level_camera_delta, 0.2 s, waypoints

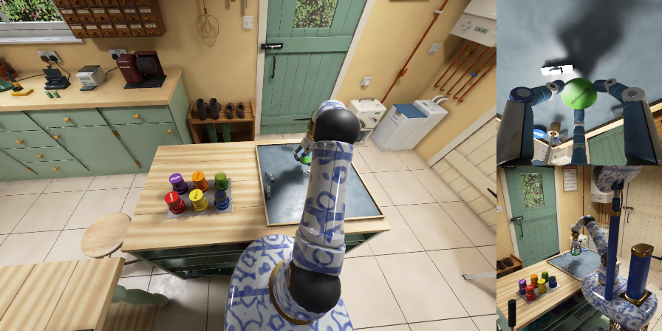R 288 655 594, 2 100 3, -46 -2 89, 51, tips 0 -33 146, 29 17 146, -29 17 146. Base. Head -4 50. Camera 743, 0 77 64, 100 0 0

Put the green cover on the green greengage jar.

R446491484500483501485t500509497i488492496m512493496 B500500500
